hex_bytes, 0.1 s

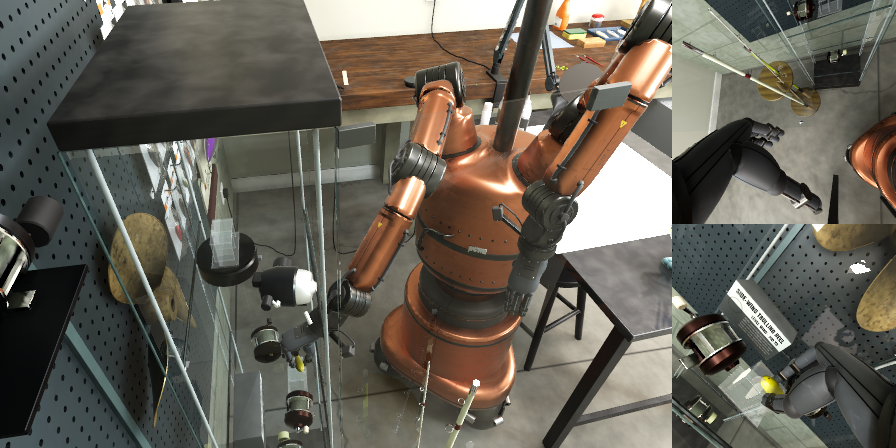R -106 894 567, -10 99 -6, -98 -11 -15, 10, tips 12 18 105, 14 44 106, 5 37 57, -8 34 51. L 359 702 618, 28 86 42, 41 -50 76, 81, tips 13 10 103, 18 -89 104, 3 -89 105, -11 -90 102. Camera 962, -1 65 76, 100 2 0

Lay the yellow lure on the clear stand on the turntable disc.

7FD7AF77C800800800FFF800800800800800800800800800800800800800800800800800800000800800800800800800800800800800800800
